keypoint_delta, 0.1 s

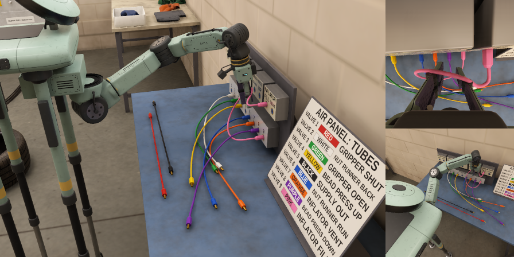R 175 612 1289, 20 98 2, 12 0 -99, 28. Base. Camera 800, -2 49 87, 100 4 0

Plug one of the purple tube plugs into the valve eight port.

R479455494509500496492500486 B500500500
